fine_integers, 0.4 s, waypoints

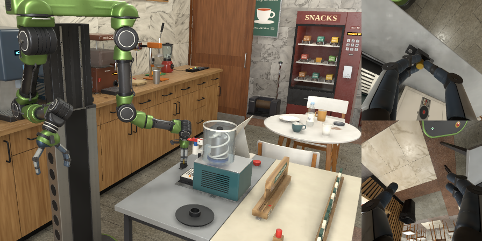R 268 -284 1032, 18 0 -98, 3 100 1, 100, tips 0 -59 145, 12 58 147, -12 58 146. L 196 545 804, 0 0 -100, -71 71 0, 4, tips 0 11 144, 12 -9 146, -12 -11 146. Base. Camera 1527 -826 1623, -68 68 -29, 70 71 3
26798,-28369,103183,459,29619,55,9981,0,-5903,14546,1151,5805,14672,-1152,5771,14643,19613,54546,80376,12053,-28994,2,388,0,1082,14417,1151,-946,14606,-1151,-1086,14601,0,0,0

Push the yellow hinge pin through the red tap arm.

26809,-28358,103186,459,29614,47,9997,0,-5929,14542,1152,5765,14650,-1151,5802,14637,19650,54571,81836,12055,-28995,-2,0,0,219,14042,1152,-272,14312,-1152,-447,14342,-9,5,5
